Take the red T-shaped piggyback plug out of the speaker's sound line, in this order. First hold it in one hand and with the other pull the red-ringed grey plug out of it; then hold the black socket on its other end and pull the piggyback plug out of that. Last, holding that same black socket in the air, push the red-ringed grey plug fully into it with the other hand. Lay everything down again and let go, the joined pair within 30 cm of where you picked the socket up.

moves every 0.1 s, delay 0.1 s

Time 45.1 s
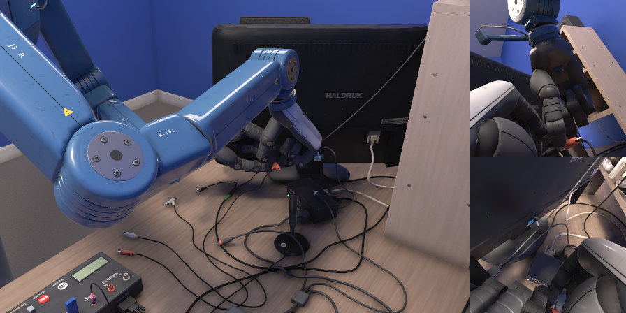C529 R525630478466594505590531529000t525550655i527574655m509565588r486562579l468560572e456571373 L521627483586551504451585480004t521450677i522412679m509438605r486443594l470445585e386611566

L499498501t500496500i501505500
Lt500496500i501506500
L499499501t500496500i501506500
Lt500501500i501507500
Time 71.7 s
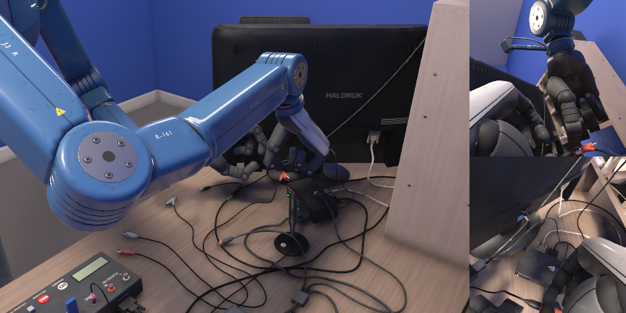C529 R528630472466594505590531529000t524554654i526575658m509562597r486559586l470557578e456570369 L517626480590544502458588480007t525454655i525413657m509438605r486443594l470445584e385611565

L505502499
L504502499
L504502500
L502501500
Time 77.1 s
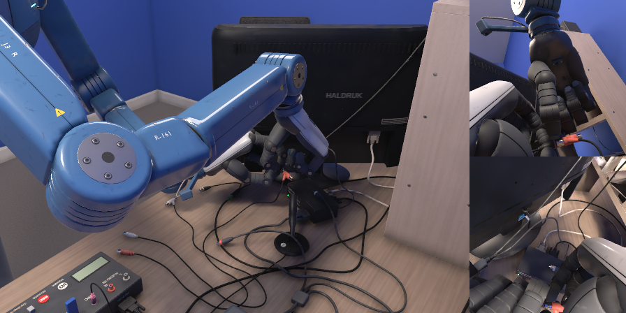C529 R528630472466594505590531529010t524544654i525589656m509562603r486558591l469556583e456570369 L529631478590544502457588480000t525445654i526421656m510437590r486440580l469441572e393610559

Rt500502500i500499500r500499502
Ri501494501
Ri501493501
Rm500500501
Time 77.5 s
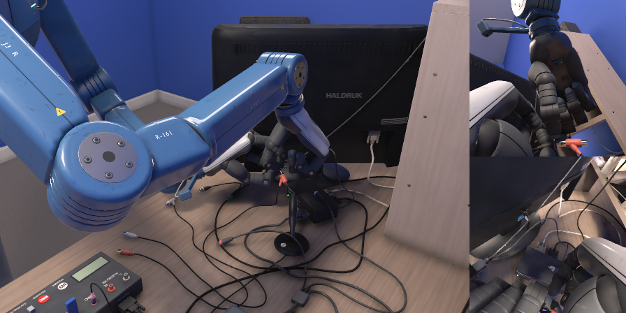C529 R528630472466594505590531529009t524545655i525591657m509562605r486557594l470556584e456570369 L529631478590544502457588480000t524445653i526422656m510437590r486440580l469441572e393610560

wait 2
R499499500
R499500499
R499500498
R499501498
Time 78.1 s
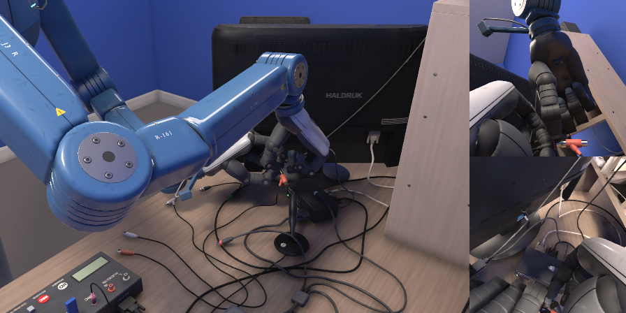C529 R528630471466594505590531529008t524546655i525588657m509561605r486557594l470556584e455570368 L529631478590544502457588480000t524445653i526422656m510437590r486440580l469441572e393610560

R499501498
R498502499
hold
hold
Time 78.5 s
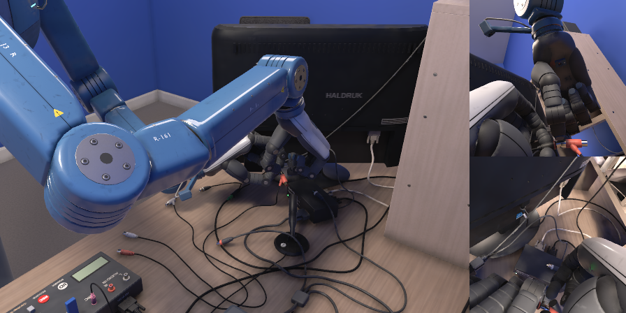C529 R528631470466594505590531529008t524546655i525588657m509561605r486557594l470556584e455570368 L529631478590544502457588480000t524445653i526422656m510437590r486440580l469441572e393610560

R499499501
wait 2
R498499500
R497500500
R497500499
R498500500
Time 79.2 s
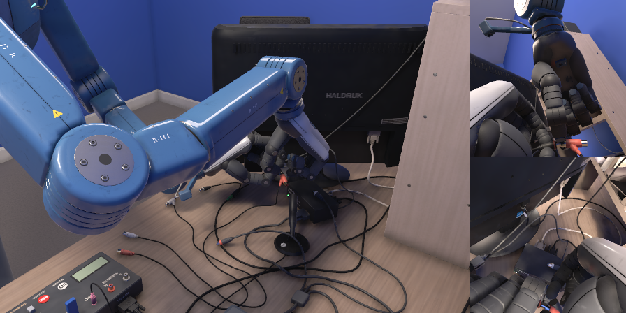C529 R527632470466594505590531529008t524546655i525588657m509561605r486557594l470556584e454570367 L529631478590544502457588480000t524445653i526422656m510437590r486440580l469441572e393610560

hold
R499499501i500497499
Rt500503500i500494499
Lt505483491m500499499r499499499
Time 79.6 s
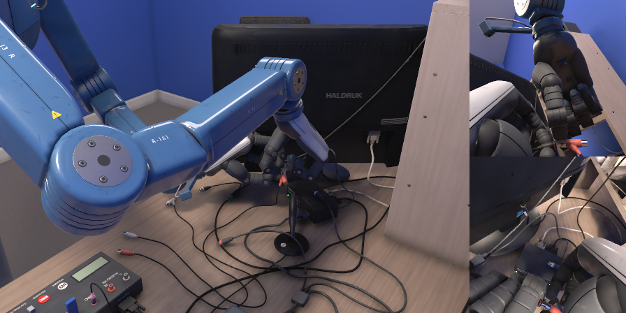C529 R527632470466594505590531529006t524547655i525586657m509561605r486557594l470556584e454570367 L529631478590544502457588480000t524445653i526422656m510437590r486440580l469441572e393610560

Rt500504500i500495500
Rt500503500i500495500
Rt500503500i500495500
Rt500504500i501495500
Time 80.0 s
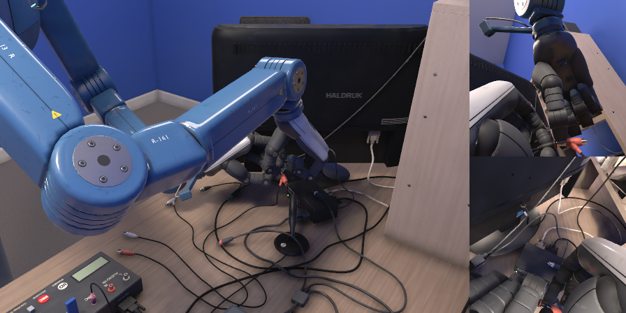C529 R527632470466594505590531529000t524551655i526580657m509561605r486557594l470556584e454570367 L529631478590544502458588480000t525445653i526422656m509436589r485439580l469441572e393610560

Rt500504500i501494500
Rt500504500i501500500
Rt501503498i501496497m500501500
Rt502510494i502488492m500500496r500501497l500500497
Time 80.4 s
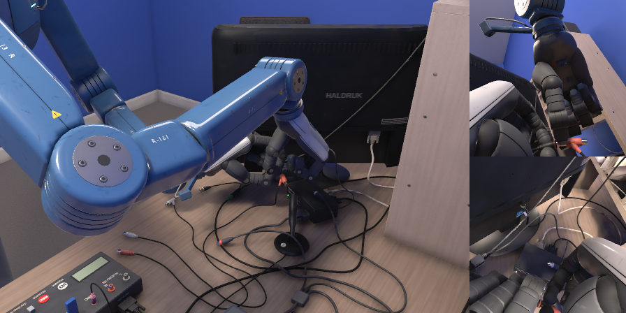C529 R527632470466594505590531529000t524554655i527579658m509562605r486557594l470556584e454570367 L529631478590544502457588480000t525445653i526422656m509436589r485439580l469441572e393610560

Rt503516490i503481488r500500496l501500496
Rt503519490i504480488m500500495r500500496l501501496
Rt503519490m500500495r500500496l501501496
Rr500500496
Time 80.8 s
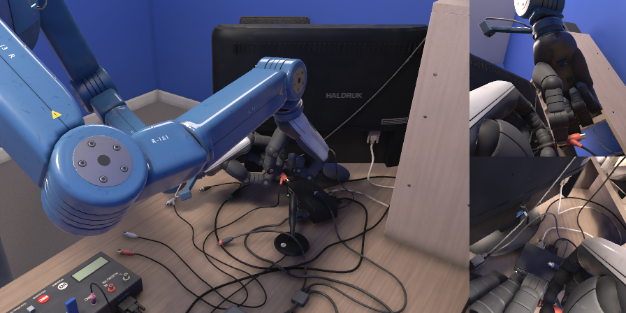C529 R527632470466594505590531529000t524554654i526577657m509562599r486557588l470557579e454570367 L529631478590544502458588480000t525445653i526422656m509436589r485439580l469441572e393610560

Ri504481488m500500496r500501496l500501497
Rm500500496r500501496l500501497
hold
Rm500500496r499501496l500501497
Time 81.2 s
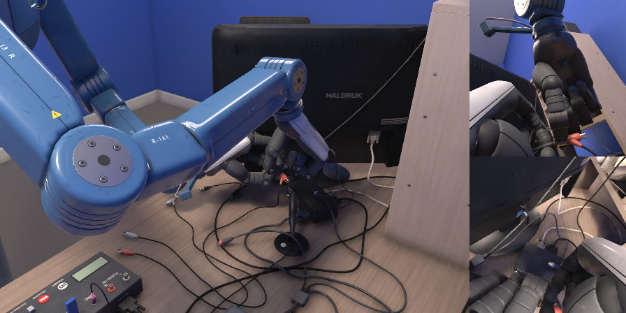C529 R527632470466594505590531529000t525554654i527577657m509562594r486558584l470558575e454570367 L529631478590544502458588480000t525445653i526422656m509436589r485439580l469441572e393610560

hold
Rm500501497r500501497l500501498
Rm500502498r500502498
R498499500
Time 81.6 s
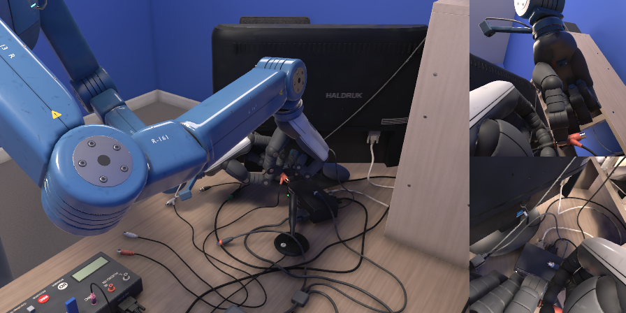C529 R527632470466594505590531529000t525554654i527577657m509563590r486560580l469559573e454570367 L529631478590544502457588480000t525445653i526422656m509436589r485439580l469441572e393610560

R499499500
R499499499
R500499498
R500500497
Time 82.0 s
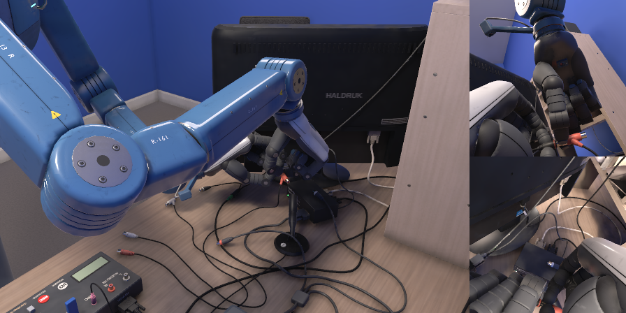C529 R528632469466594505590531529000t525554654i527577657m509564590r486560580l469559573e454570367 L529631478590544502457588480000t525445653i526422656m509436589r485439580l469441572e393610560

R500500497
R500500496
R501499496
R501499495
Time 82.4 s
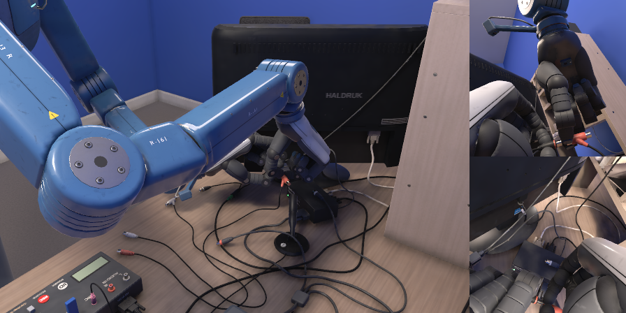C529 R528633467466594505590532529000t525554654i527577657m509564590r486560580l469559573e454570366 L529631478590544502458588480000t525445653i526422656m509436589r485439580l469441572e393610560

R501499496
R501499497
R500499498
hold
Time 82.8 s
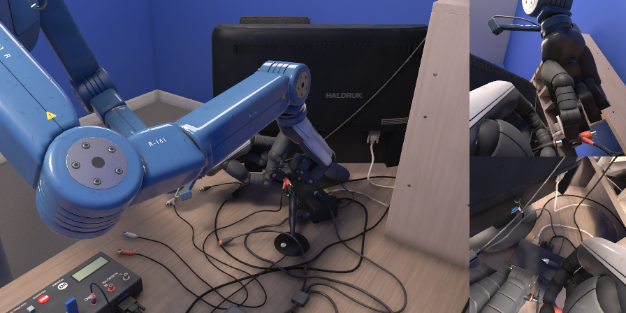C529 R529633466466594505590531529000t525554654i527577657m509564590r486560580l469559573e453570365 L529631478590544502457588480000t525445653i526422656m509436589r485439580l469441572e393610560

hold
hold
R499498501 L495499501
R500497502 L490500501
R500496503 L483501501
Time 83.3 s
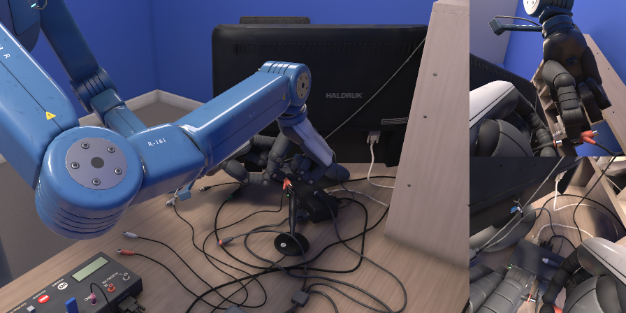C529 R529633466466594505590531529000t525554654i527577657m509564590r486560580l469559573e454569365 L527631478590544502457588480000t525445653i526422656m509436589r485439580l469441572e392610560

R501495505 L477502500499500500500e490502505
R501494510500500499500 L472504500498500500500e487502506
R501495517499500499500 L471507501496500500500
R500497524498500498500 L472511502494500500500
